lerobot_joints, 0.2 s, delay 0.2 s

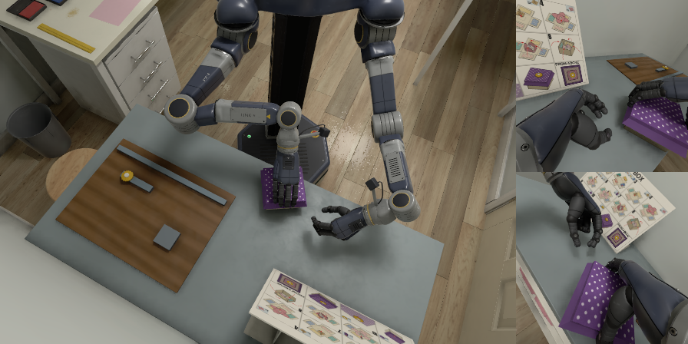R joints 29 78 -89 109 39 -89 82, 489 -65 60, 5 1 -100, 100 -7 5, 96, tips -8 -19 115, 22 112 117, 3 114 119, -14 115 114, -31 112 97. L joints 8 60 -22 42 74 -88 -17, 593 19 65, -49 -51 -70, -72 69 0, 28, tips 15 -26 124, 24 -69 125, 6 -68 125, -10 -40 66, -21 -39 60. Torso joints 474. Base. Camera 901 -193 1020, -43 3 -90, 5 100 1
{"right_j1.pos": 29.4, "right_j2.pos": 77.6, "right_j3.pos": -88.6, "right_j4.pos": 109.4, "right_j5.pos": 39.1, "right_j6.pos": -89.0, "right_j7.pos": 82.0, "right_grip.pos": 100, "right_thumb_x.pos": -7.6, "right_thumb_y.pos": -18.7, "right_thumb_z.pos": 114.5, "right_index_x.pos": 22.4, "right_index_y.pos": 112.3, "right_index_z.pos": 117.1, "right_middle_x.pos": 3.5, "right_middle_y.pos": 113.8, "right_middle_z.pos": 118.9, "right_ring_x.pos": -14.2, "right_ring_y.pos": 115.0, "right_ring_z.pos": 114.1, "right_little_x.pos": -31.2, "right_little_y.pos": 112.0, "right_little_z.pos": 97.0, "left_j1.pos": 8.0, "left_j2.pos": 60.5, "left_j3.pos": -22.2, "left_j4.pos": 42.2, "left_j5.pos": 74.0, "left_j6.pos": -87.7, "left_j7.pos": -17.1, "left_grip.pos": 29, "left_thumb_x.pos": 14.7, "left_thumb_y.pos": -25.7, "left_thumb_z.pos": 123.8, "left_index_x.pos": 23.7, "left_index_y.pos": -68.6, "left_index_z.pos": 125.4, "left_middle_x.pos": 6.5, "left_middle_y.pos": -68.1, "left_middle_z.pos": 124.9, "left_ring_x.pos": -9.6, "left_ring_y.pos": -40.4, "left_ring_z.pos": 66.4, "left_little_x.pos": -21.3, "left_little_y.pos": -39.0, "left_little_z.pos": 59.7, "t1.pos": 474.5, "forward.pos": 0.0, "left.pos": 0.0, "turn_left.pos": 0.0}

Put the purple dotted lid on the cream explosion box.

{"right_j1.pos": 29.6, "right_j2.pos": 77.4, "right_j3.pos": -89.0, "right_j4.pos": 109.6, "right_j5.pos": 38.5, "right_j6.pos": -88.7, "right_j7.pos": 82.3, "right_grip.pos": 100, "right_thumb_x.pos": 9.5, "right_thumb_y.pos": -34.5, "right_thumb_z.pos": 105.8, "right_index_x.pos": 21.5, "right_index_y.pos": 125.7, "right_index_z.pos": 108.9, "right_middle_x.pos": 3.5, "right_middle_y.pos": 125.7, "right_middle_z.pos": 111.3, "right_ring_x.pos": -13.2, "right_ring_y.pos": 127.9, "right_ring_z.pos": 105.6, "right_little_x.pos": -31.3, "right_little_y.pos": 122.7, "right_little_z.pos": 86.4, "left_j1.pos": 8.0, "left_j2.pos": 60.5, "left_j3.pos": -22.2, "left_j4.pos": 42.2, "left_j5.pos": 74.0, "left_j6.pos": -87.7, "left_j7.pos": -17.1, "left_grip.pos": 29, "left_thumb_x.pos": 14.6, "left_thumb_y.pos": -25.5, "left_thumb_z.pos": 123.8, "left_index_x.pos": 23.7, "left_index_y.pos": -68.2, "left_index_z.pos": 125.3, "left_middle_x.pos": 6.5, "left_middle_y.pos": -68.2, "left_middle_z.pos": 124.9, "left_ring_x.pos": -9.7, "left_ring_y.pos": -40.4, "left_ring_z.pos": 66.4, "left_little_x.pos": -21.1, "left_little_y.pos": -39.0, "left_little_z.pos": 59.7, "t1.pos": 474.4, "forward.pos": 0.0, "left.pos": 0.0, "turn_left.pos": 0.0}
